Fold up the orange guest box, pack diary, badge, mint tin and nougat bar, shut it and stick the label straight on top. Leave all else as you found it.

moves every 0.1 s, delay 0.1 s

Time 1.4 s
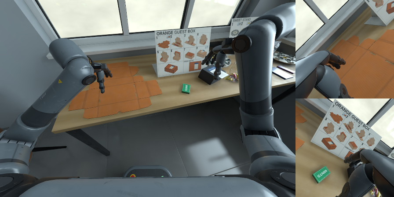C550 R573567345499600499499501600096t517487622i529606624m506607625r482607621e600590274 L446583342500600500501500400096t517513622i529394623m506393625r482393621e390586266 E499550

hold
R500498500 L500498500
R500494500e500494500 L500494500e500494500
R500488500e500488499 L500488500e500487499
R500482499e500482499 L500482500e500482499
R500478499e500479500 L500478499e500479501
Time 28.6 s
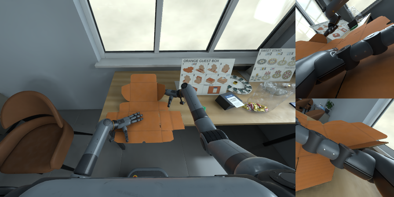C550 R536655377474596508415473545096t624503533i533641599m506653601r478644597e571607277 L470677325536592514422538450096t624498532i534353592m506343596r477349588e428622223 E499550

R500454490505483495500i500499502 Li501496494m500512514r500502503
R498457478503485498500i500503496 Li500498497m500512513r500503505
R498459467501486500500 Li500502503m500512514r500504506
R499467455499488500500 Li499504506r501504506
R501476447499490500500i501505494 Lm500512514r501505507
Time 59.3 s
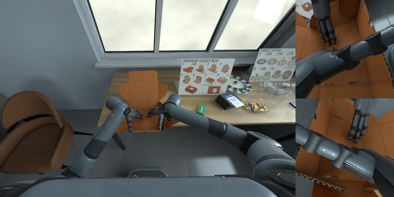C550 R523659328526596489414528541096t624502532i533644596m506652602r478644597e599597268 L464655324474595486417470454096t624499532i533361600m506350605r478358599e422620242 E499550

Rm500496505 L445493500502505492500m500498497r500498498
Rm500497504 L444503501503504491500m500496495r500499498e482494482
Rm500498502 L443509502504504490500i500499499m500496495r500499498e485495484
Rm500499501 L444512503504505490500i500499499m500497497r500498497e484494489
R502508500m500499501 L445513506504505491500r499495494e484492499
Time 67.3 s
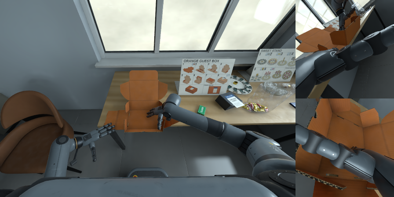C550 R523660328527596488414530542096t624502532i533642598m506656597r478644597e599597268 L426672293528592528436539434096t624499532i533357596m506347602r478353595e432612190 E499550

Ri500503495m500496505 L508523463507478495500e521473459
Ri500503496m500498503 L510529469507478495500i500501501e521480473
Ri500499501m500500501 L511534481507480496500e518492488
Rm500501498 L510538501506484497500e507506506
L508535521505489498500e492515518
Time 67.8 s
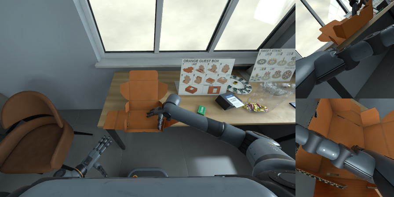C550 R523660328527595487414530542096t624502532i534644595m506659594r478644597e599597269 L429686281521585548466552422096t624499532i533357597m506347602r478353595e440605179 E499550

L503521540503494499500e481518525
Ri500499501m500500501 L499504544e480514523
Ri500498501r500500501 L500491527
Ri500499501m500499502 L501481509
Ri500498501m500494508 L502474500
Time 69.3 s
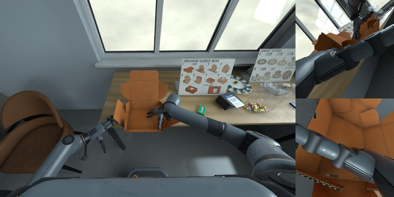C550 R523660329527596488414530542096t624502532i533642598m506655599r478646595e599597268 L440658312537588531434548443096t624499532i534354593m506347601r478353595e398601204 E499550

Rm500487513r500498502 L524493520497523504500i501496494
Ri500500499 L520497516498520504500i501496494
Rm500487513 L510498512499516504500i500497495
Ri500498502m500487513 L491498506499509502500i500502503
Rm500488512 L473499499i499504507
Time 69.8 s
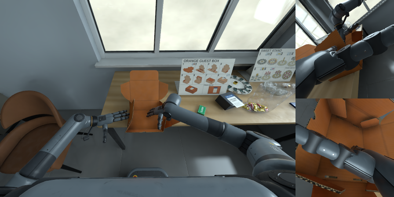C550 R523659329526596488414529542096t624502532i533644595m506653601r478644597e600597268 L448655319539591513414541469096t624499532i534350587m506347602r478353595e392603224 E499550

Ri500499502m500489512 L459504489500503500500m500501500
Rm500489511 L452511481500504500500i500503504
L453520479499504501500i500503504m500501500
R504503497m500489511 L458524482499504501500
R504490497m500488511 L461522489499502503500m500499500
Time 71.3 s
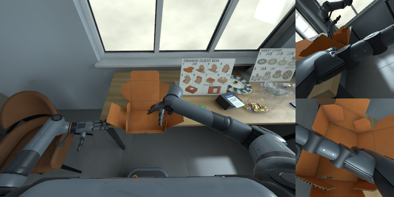C550 R524646327530594485415534541096t624502532i533643597m506654601r478644597e601592271 L415666309536593508410537476096t624499532i533357596m506347601r478353595e389599222 E499550

hold
R501500499
Rm500499501
hold
Rt499497506i499495505m500492508r501492508 Lt499503507i499505507m500508508r501509509
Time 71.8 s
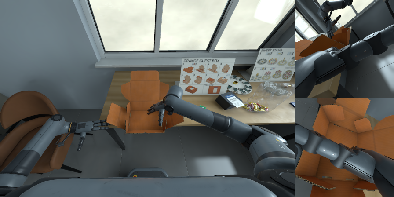C550 R524646327530594485415534541096t624502532i533643597m506654600r478644597e601592271 L415666309536593508410537476096t624499532i533357596m506347601r478353595e389599222 E499550

R484496504500506499500t486487538i495458527m500447525r504456524 L499497502501500499500t486513538i495544527m500553523r505546526
R463491509499514498500t463484565i494446527m500442523r505452523 L498493504501501498500t464516565i494555528m500557522r505550524
R453489510499519498500t435490574i495453519 L496492505t435510574i495546519r504539514
R454490508499521499500t411506557i497474505r502483502 L495492506500501498500t411493557i498525504r502517503
R470492499499523500500t425514530i499485500m500491500r501488500 L496491506500501497500t425486531i499508501m500509500r501511501
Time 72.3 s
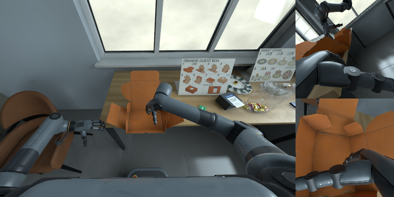C550 R507642330528593475430537561090t563485613i527588625m506596624r483595621e587596280 L414663311539592509411539477090t563514613i527412625m506404625r483405621e389599224 E499550

R489495489500525500500t454514510i499488500m500489500r501488500 L498490506501501498500t454487510i500505500m500511500r501513500
R498497482501526500500t483511502i499494500m500488500r501487500 L499490505501502498500t482489501i500503500m500512500e497496507
R500498480501527500500i500495500m500488500r501488500 L498490504500502498500t495494499m500505500r500505500
R499499471501527500500t499505498m500488500r500495500 L496491505500501498500t499494499m500504500r500502500
R498500459501526501500t499508499m500495500r500495500 L496492506501501497500t500491500
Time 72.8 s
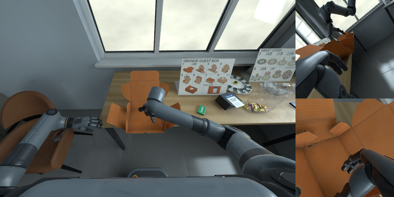C550 R503640318511593466472536589056t517504624i526576624m506578624r485578621e584604273 L412658314543590508412544480063t517496624i527417625m506416625r484417621e388598228 E499550

R499501454504523501500t499510499m500495500 L496491506501501497500t500495501i500504500m500504500
R500503456507521501500t500512500m500498500 L497490505500501498500t500501500i500501500m500501500
R500505467514515501500t500505500i500496500m500497500 L497490505500501498500t500498500
R500507482521506501500t500501500i500500501m500499500 L497491505501502498500t500499499i500498500
R499509489525502500500t500504500 L496492505501502498500
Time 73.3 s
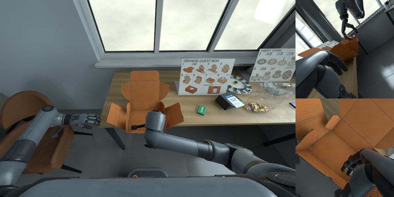C550 R502642302500599490497510599044t517514623i526574625m506575624r485576621e588610259 L410652318547588508414548483056t517491624i527418625m506418625r484417621e387597232 E499550

R499509490526501500500t501512499i500496499m500497499e513498488 L497492506500501498500i500501500
R500508491522500501500t500501500i500500499m500501500 L497491506500501498500t500498500i500499500
R501507493517500501500t500501500m500501500 L497491506501501498500
R501505496510500500500 L498494504i500499500
hold
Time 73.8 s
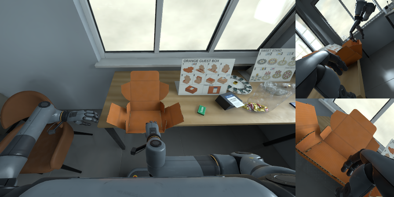C550 R502645299500598522499478598040t517518623i526575624m506575624r485576621e592610254 L408648320550586508415551485055t517489624i527417625m506418625r484417621e387597235 E499550

hold
hold
R499506504501500500500
R499512507503500500500
R499513508506500500500
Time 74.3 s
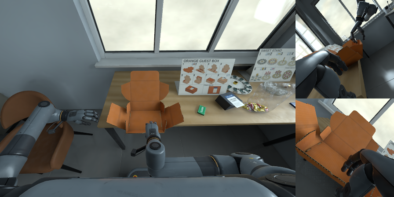C550 R501649301500597525499475597040t517519623i526575624m506575624r485576621e592610254 L408648320550586508415551485055t517489624i527417625m506418625r484417621e387597235 E499550

R499512508508500500500
R500512507509500500500e500499503
R501511507508500500500
R500507504505500501500
hold
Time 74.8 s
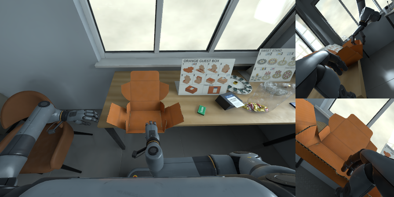C550 R501654305499593537499463593040t517519623i526575624m506575624r485576621e592610254 L408649320550586508415551485055t517489624i527417625m506418625r484417621e387597235 E499550

R500500500500500500500
hold
Rt500502500i500498500m500498500r500497500
Rt500504500i500496500m500496500r500495500
Rt500504500m500496500
Rt500504500i500497500m500496500r500495500
Rt500504500i500496500m500496500r500495500
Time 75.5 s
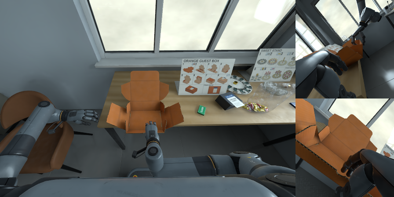C550 R501654305499593536499464593033t517522623i526571624m506571624r485571621e592610254 L408649320550586508415551485055t517489624i527417625m506418625r484417621e387597235 E499550

Rm500496500r500495500
Rt500503500i500497500m500496500r500495500
Rt500504500i500497500m500496500r500495500
Ri500497500m500496500r500495500
Rt500504500i500497500m500496500r500495500
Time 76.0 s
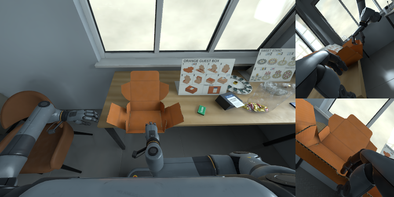C550 R501654305499593536499464593023t517527623i525567624m506565624r486564621e592610254 L408649320550586508415551485055t517489624i527417625m506418625r484417621e387597235 E499550

Rt500504500i500497500m500496500r500495500
Rt500504500i500497500m500496500r500495500
Rt500504500i500497500m500496500r500495500
Rt500504500i500497500m500496500r500495500
Rt500504500i500496500m500496500r500495500
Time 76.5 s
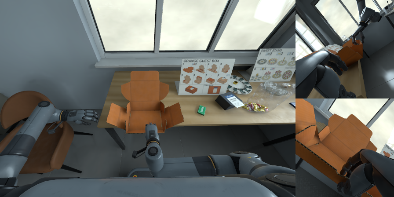C550 R501654305499593536499464593012t517532623i525562624m506559624r487556621e592610254 L408649320550586508415551485055t517489624i527417625m506418625r484417621e387597235 E499550

Rt500504500m500495500
Rt500505500i500496500m500495500
Rt500501500i500496500m500495500
Rt500499500i500496500
Ri500496500m500500499
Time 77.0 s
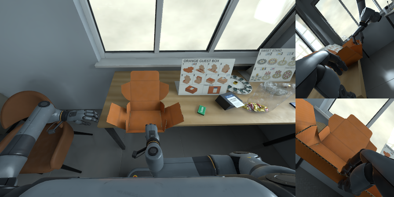C550 R501654305499593536499464593003t517535624i524557624m506553625r487553621e592610254 L408649320550586508415551485055t517489624i527417625m506418625r484417621e387597235 E499550

Ri500496501m500501500
Rt500502499i500498500m500499499
Rt501513497i500496498m500496499r500498499
Rt502523492i499490495m500492497r500497499
Rt503529488i499487493m500491496r500496498
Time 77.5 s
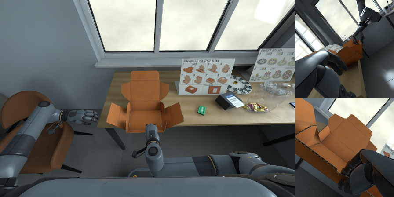C550 R501654305499593536499464593000t517537623i524553624m506553624r487552621e592610254 L408649320550586508415551485055t517489624i527417625m506418625r484417621e387597235 E499550

hold
Ri499486493m500490495r500495498
Ri499487494r500496498
Rm500490495
L500499500501501499500
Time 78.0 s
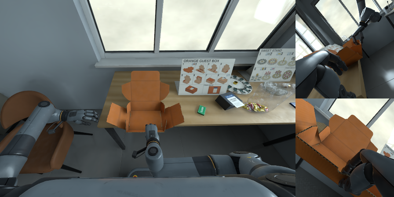C550 R501654305500593537499463593000t517538623i524552624m506552624r487552621e592610254 L408649320550586508415551485055t517489624i527417625m506418625r484417621e387597235 E499550

R500501499501501500500 L499497502507501498500
R501503498 L499494504514501496500
R501506497502501501500 L499494504517501496500
R501509497503500501500 L498494505517501496500
R501510497503500500500 L498494506517502495500
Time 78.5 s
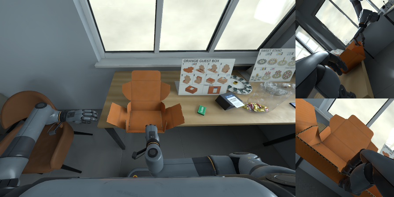C550 R501655304499592539500461592000t517538623i524552624m506552624r487552620e591611254 L408646322555580525418557498055t517489624i527417625m506418625r484417621e389600234 E499550

R501511498503500500500 L498494506517502495500
R501512499504500500500 L499494506517501496500
R501512500504500500500 L499494505517501496500
R501511500503500500500 L499494505517502496500e504504505
R501510500502500500500 L498495506517502496500e504503508
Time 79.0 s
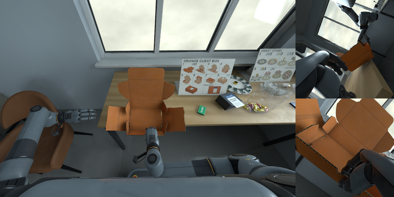C550 R502660304500588547499453588000t517538623i524552624m506552624r487551620e590612253 L407641327563561548424561522055t517489624i527417625m506418625r484417621e393603236 E499550

R501509502502500500500 L498495507517501495500e505504509
R501508502502500500500 L499495507517501495500
R501506502 L499495506517502496500
R500504501500500500500 L499495506516502496500
R500503501 L499497504510501497500
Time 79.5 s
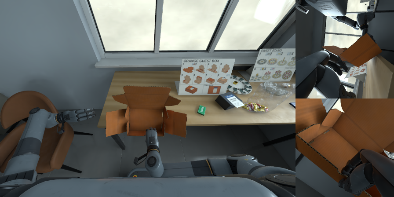C550 R502663304500586550499450586000t517538623i524552624m506552624r487551620e590612253 L406638330569537562430557544055t517489624i527417625m506418625r484417621e396605242 E499550

Rt505527488i499488495m500489495r500498499 L500499502503500499500
hold
hold
R500503501503500500500 L517491508503502501500
R500506501506500500500 L535481516506505501500
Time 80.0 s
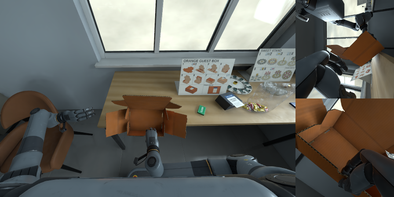C550 R502663304500585552498448585000t517538623i524553624m506552625r487551620e590612252 L409636332570533563431555547055t517489624i527417625m506418625r484417621e397606242 E499550

R501508500509500501500 L543476519507506501500
R501509500512500501500e492504502 L543476519507506501500e507504508
R501508500511500500500 L543480516507506502500e507503509
R500506501507500500500 L544486513506507502500e509504510
R500504501503501500500 L547494508503508502500e511506510
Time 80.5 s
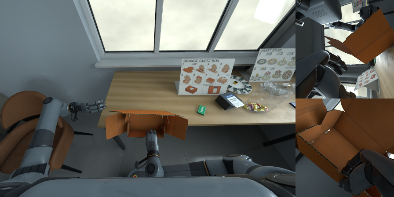C550 R502666304499575566498434575000t517538623i524553624m506552625r487551620e586614253 L431625340576528559435547561055t517489624i527417625m506418625r484417621e402609246 E499550

L550500503501508502500e512506509
R500501501500500500500 L551504500500508503500e512506507
Rm500489494 L551504499500507505500e511506507
L551505498500506507500e511506505
L548506496500506507500e509504504
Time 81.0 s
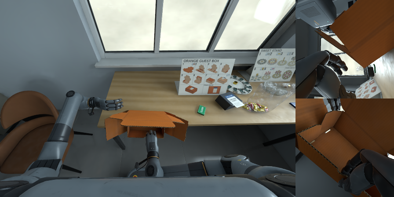C550 R502667304499573568498432573000t517538623i524553624m506552625r487550620e585614252 L461626340581534547442540571055t517489624i527417625m506418625r484417621e408612250 E499550

L530510493500505507500
L509514491500504508500
L499513492499503506500
L498511493499502503500
L499509495500501501500
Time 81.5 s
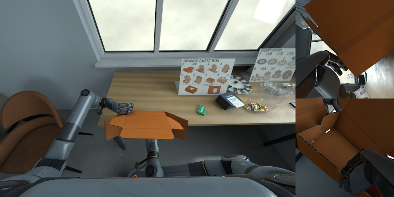C550 R502667304499573568498432573000t517538623i524552624m506551624r487550620e586614253 L469632337580543542443535574055t517489624i527418625m506418625r484417621e408612250 E499550

L500508496
L501506497
L500504498
Rt504528487i499490496m500489494r500499500 L494495505500500499500
L484487511500499499500
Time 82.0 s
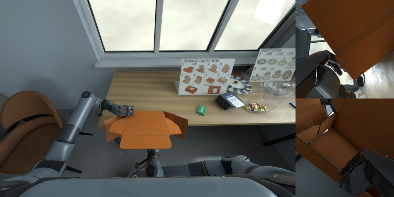C550 R502667304499573568498432573000t517538623i524552624m506551624r487551620e585614253 L467633336580543541443535575055t517489624i527418625m506418625r484417621e408612250 E499550

L468488511501497498500
R500500502 L454494506501496498500
L448497503500496497500
L448498501500496498500
L450501496500495499500
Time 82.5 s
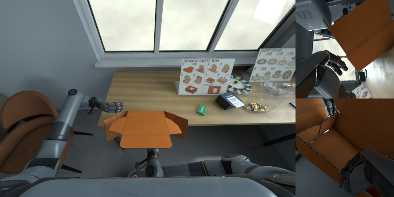C550 R502667304499573568498432573000t517538623i524552624m506551624r487551620e586614253 L447630339579540546440537572055t517489624i527418625m506418625r484417621e402608250 E499550

L451505489501494500500e484492486
L453509483501493501500
Rt504528487i499490495m500488493 L457512479501493502500
L472518473504494502500
L488525467507495502500
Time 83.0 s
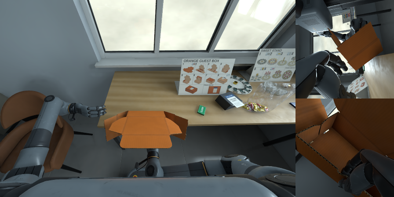C550 R502667304499573568498432573000t517538623i524552624m506551624r487551620e586614253 L422634331573540556432534565055t517489624i527418625m506418625r484417621e396606238 E499550

L499530462508496502500
L504529462509497502500
L504519476506498502500
hold
hold
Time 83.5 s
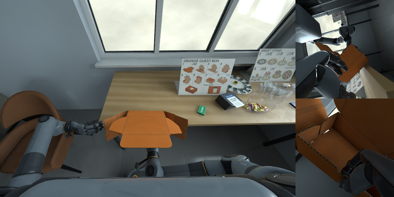C550 R502667304499573568498432573000t517538623i524552624m506551624r487551620e585614253 L421646315568534565427523564055t517489624i527418625m506418625r484417621e400609223 E499550

hold
L515499491501497494500e507503485
L531497482502494489500e518506470
L540493478502497493500e519505466
R500500502 L542490478501501500500e514500469
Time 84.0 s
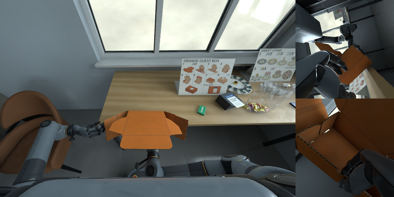C550 R502667304499573568498432573000t517538623i524552624m506551624r487551620e586614253 L430645310567527569426529561055t517489624i527418625m506418625r484418621e406611213 E499550

L543490480500502503500e511498472
L543491483500503504500
L541493486500503504500
Ri499490496m500487492r500498499 L540496490500502503500m500497500
L538500497500501502500m500494500
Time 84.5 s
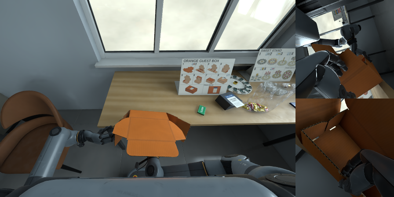C550 R502666304500573569498431573000t517536623i524553624m506551624r487550620e586614253 L452640300568530566427524564053t517489624i527418625m506422624r484417621e411610201 E499550

Ri499486494m500492496 L535504504m500493500
L529508511500498502500
Rt503526488i499485493 L518510516500494503500m500499500
L513512518500488505500m500501500
L510512519501483507500m500502500
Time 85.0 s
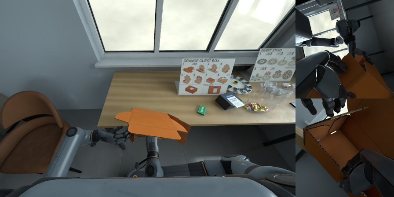C550 R502667304499573568499432573000t517538623i524554624m506550623r487548619e585614253 L466643304564533570423522560057t517489624i527416625m506416624r484418621e417613201 E499550

L505508514501488506500
Li500504500
L500501503i500505500
L500501502500499500500
Li499506500
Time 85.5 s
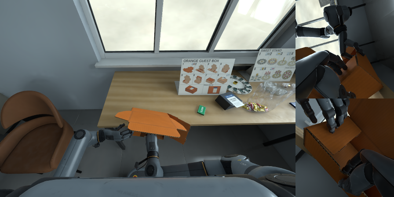C550 R502666305500573568499432573000t517538623i524554624m506550623r487548619e585614253 L468646309552536578415516550057t517489624i527414625m506417624r484418621e419613199 E499550

Li499506500e496498501
L499500503i499507500e483493503
Le471489505
Li499507500e466486507
Le466484509
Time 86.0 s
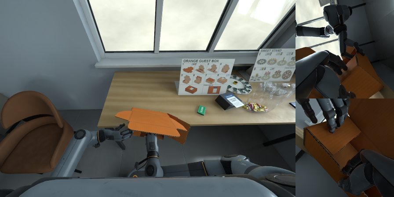C550 R502666305499573568499432573000t517538623i524554624m506550623r487548619e585614253 L468646309552536578415516550056t517489624i527416625m506417624r484418621e409609201 E499550

L498501502e468482511
Rt502526489 Li499507500e469481513
Le471481515
L499503504500496502500t500496500i500502500m500504500r500504500e476483511
L502506509500486507500t500495500i500500499m500505500r500505500e485486502
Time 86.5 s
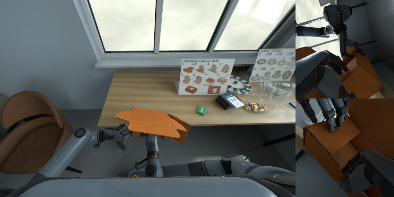C550 R502666305500573568499432573000t517538623i524554624m506550624r487548619e585614253 L468646309550536579414516548054t517489624i527418625m506418624r484418621e394599207 E499550

L503509514500479509500i500501500e489489500
L501510517501481508500t500496500i500501501m500500501r500505500e491492506
L501506513501487506500t500496500i500499501r500505500e492493508
L499504509501489505500r500505500e499499502
L500504508501489504500t500496500i500499500r500499500e516513489
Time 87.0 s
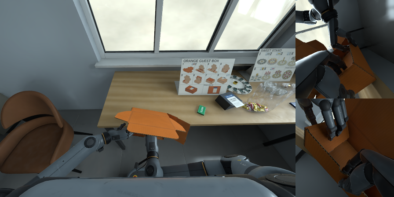C550 R501666304499573568499432573000t517538623i524554624m506550623r487548619e585614253 L469649313524540589403505524049t517483624i527416625m506418625r485423621e389595208 E499550

L502505511501487505500t500496500r500499500e548532468
L500507514500484507500e574540458
L498508514499481508500t499497500i500499500e584535463
L498508513499480508500t499497500r500501500
L498507511500481508500t500497500i500499500r500501500
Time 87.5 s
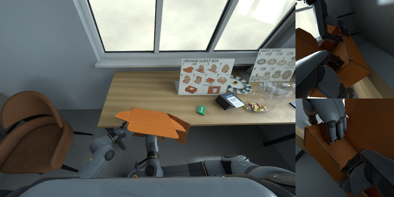C550 R501666304499573568499432573000t517538623i524554624m506550623r487548619e585614253 L469651319495539592400494497045t517478624i527415625m506419625r484420621e424611193 E499550

L497505509500483507500t500497500i500499500r500501500e571505489
L496503508500487506500t500497500i500499500m500501500r500501500
L494503507500490505500t500497500i500499500m500501500r500501500
Rt501525489i499483493 L492503508500493503500t500497500i500499500m500501500r500501500
Lt500497500m500501500r500501500
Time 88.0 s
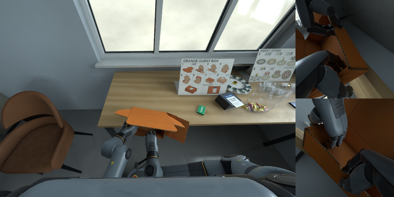C550 R501666305499573568499432573000t517539623i524554624m506551624r487548619e585615254 L468652321470538588405485474044t517473624i527412625m506414625r484417621e449611189 E499550

L491504508500498501500m500501500r500501500
L491503508501500501500t500498500m500501500r500501500
L491503508500501501500i500501500m500501500r500501500e487503504
Lt500499500i500501500m500501500r500501500e493503504
Lt500499500i500501500m500501500r500501500
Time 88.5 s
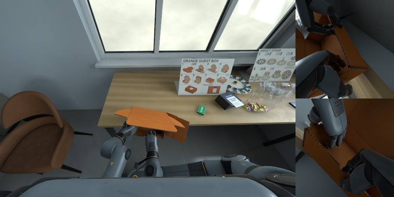C550 R501666305499573568499432573000t517539623i524554625m506551624r487548619e585615254 L467652321473538588404486477043t517470624i528410624m506412624r484414621e443612189 E499550

Lm500501500r500501501
Lt500499500m500501500
Lt500498500m500501500r500501500
L493503507500501500500m500501501r500501500
L489503506500506498500m500501501r500501500e457502509
L488503505500510496500t500498500e437498515
